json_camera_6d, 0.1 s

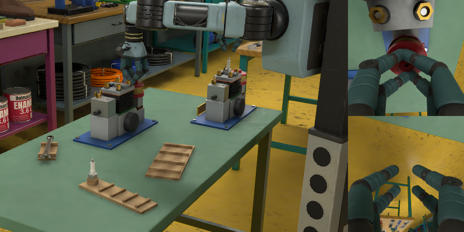R 220 -275 2175, 4 81 58, -97 -11 21, 19, tips 19 -18 131, 19 17 131, -19 17 131, -19 -17 131. L -137 -124 1883, -3 94 33, -85 -20 49, 0, tips 20 -1 128, 19 -7 131, -19 1 126, -19 7 132. Base. Camera 648, 3 -95 -32
{"right": {"position": [0.220, -0.275, 2.175], "rotation": [-0.232, 0.571, -0.788, -0.972, -0.107, 0.209], "gripper": 0.019, "thumb": [0.019, -0.018, 0.131], "index": [0.019, 0.017, 0.131], "middle": [-0.019, 0.017, 0.131], "ring": [-0.019, -0.017, 0.131]}, "left": {"position": [-0.137, -0.124, 1.883], "rotation": [-0.532, 0.263, -0.805, -0.847, -0.196, 0.495], "gripper": 0.000, "thumb": [0.020, -0.001, 0.128], "index": [0.019, -0.007, 0.131], "middle": [-0.019, 0.001, 0.126], "ring": [-0.019, 0.007, 0.132]}, "base": [0.000, 0.000, 0.000]}

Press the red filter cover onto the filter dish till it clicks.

{"right": {"position": [0.218, -0.275, 2.176], "rotation": [-0.231, 0.570, -0.788, -0.972, -0.104, 0.210], "gripper": 0.018, "thumb": [0.019, -0.018, 0.131], "index": [0.019, 0.017, 0.131], "middle": [-0.019, 0.017, 0.131], "ring": [-0.019, -0.017, 0.131]}, "left": {"position": [-0.137, -0.112, 1.887], "rotation": [-0.532, 0.259, -0.806, -0.846, -0.188, 0.498], "gripper": 0.000, "thumb": [0.019, -0.009, 0.124], "index": [0.019, 0.015, 0.118], "middle": [-0.019, 0.016, 0.119], "ring": [-0.019, -0.018, 0.117]}, "base": [0.000, 0.000, 0.000]}
